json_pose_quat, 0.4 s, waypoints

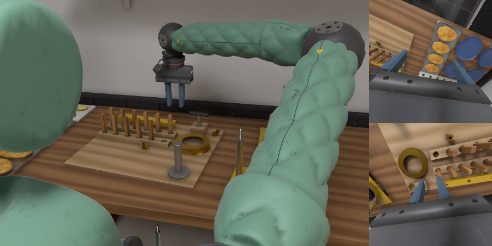R 889 -54 147, -1 0 -100, 16 99 -1, 30. L 697 378 316, 0 0 -100, 0 100 0, 110. Camera -158 -247 582, 89 14 -43, 15 -99 -2
{"right": {"position": [0.889, -0.054, 0.147], "rotation": [0.002, -0.079, -0.997, 0.002], "gripper": 0.030}, "left": {"position": [0.697, 0.378, 0.316], "rotation": [0.001, 0.000, -1.000, 0.000], "gripper": 0.110}}

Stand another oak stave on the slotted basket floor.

{"right": {"position": [0.908, -0.028, 0.124], "rotation": [-0.001, -0.096, -0.995, 0.002]}, "left": {"position": [0.697, 0.377, 0.316]}}
